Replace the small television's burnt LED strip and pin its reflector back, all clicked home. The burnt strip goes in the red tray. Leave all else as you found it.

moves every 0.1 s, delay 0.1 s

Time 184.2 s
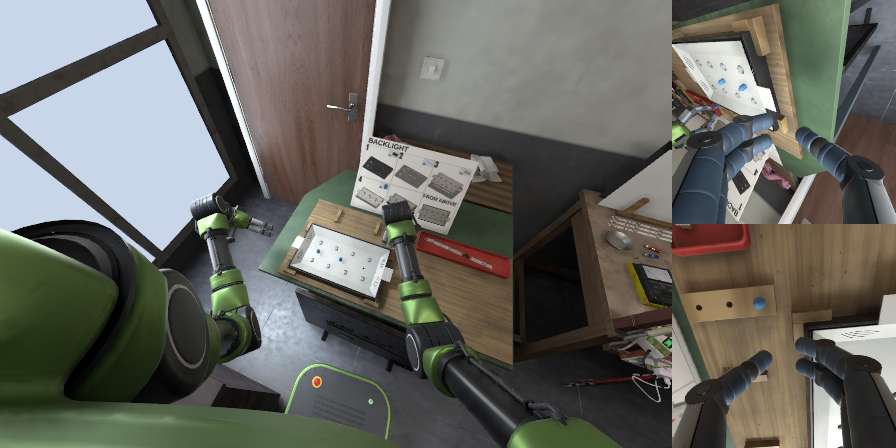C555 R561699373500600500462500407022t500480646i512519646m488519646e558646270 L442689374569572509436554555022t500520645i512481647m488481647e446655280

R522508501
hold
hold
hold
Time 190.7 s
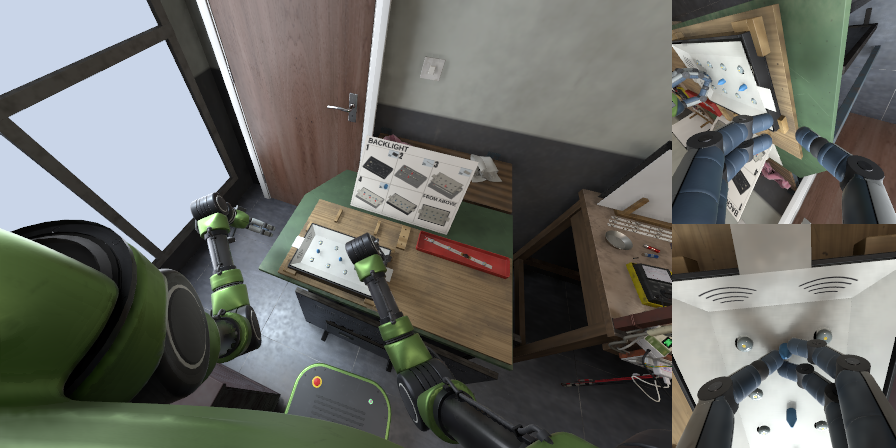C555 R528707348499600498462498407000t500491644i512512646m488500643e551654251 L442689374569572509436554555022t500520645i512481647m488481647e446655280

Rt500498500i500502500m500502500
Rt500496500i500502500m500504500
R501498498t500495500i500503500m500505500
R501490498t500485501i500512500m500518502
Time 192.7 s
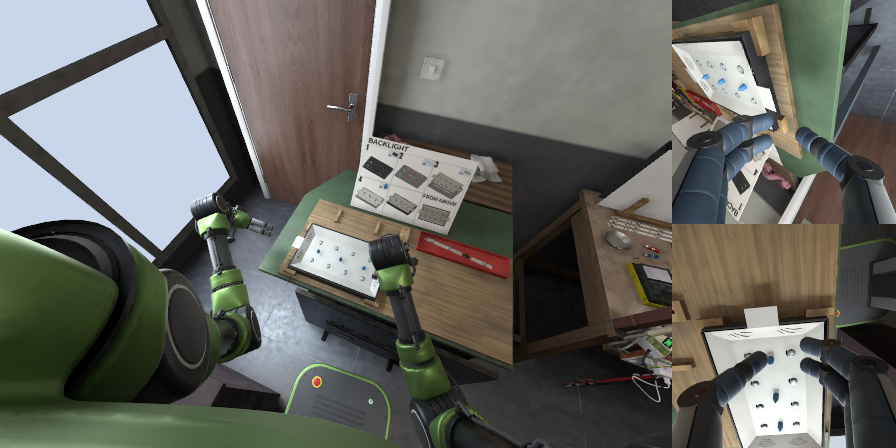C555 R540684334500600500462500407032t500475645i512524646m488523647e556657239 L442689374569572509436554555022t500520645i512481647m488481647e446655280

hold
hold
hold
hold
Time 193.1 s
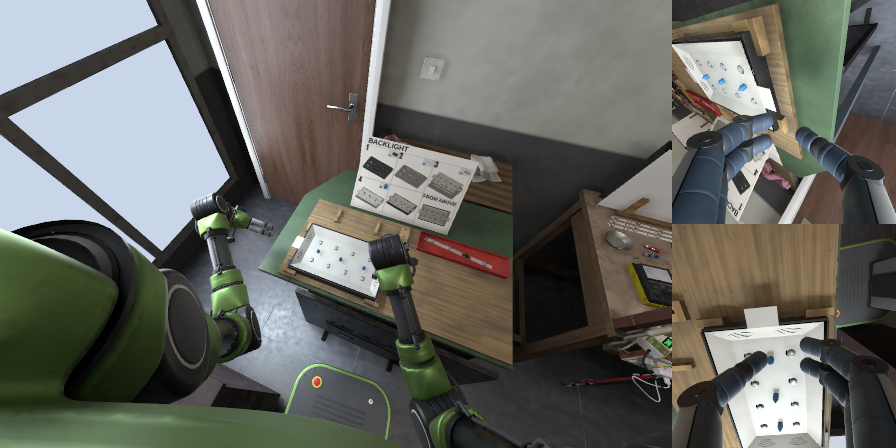C555 R540684334500600500462500407032t500475645i512524646m488523647e556657239 L442689374569572509436554555022t500520645i512481647m488481647e446655280

done
